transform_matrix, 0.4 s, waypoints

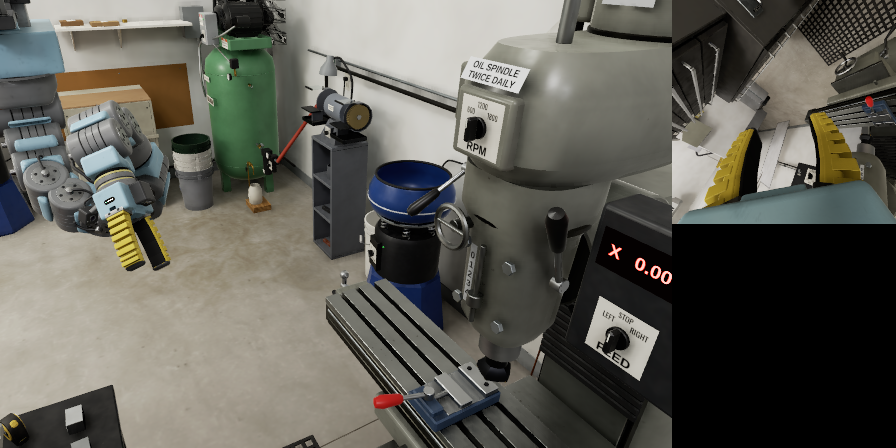R 734 138 1432, 68 11 -72, -65 54 -53, 62. Base. Camera 1472 69 1869, -77 44 -47, 49 87 1
matrix: -0.336 -0.647 0.684 0.734 -0.832 0.544 0.106 0.138 -0.441 -0.534 -0.722 1.432; gripper: 0.062
base: 0.000 0.000 0.000

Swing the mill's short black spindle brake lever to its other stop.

matrix: -0.336 -0.648 0.684 0.734 -0.832 0.544 0.107 0.139 -0.441 -0.533 -0.722 1.512
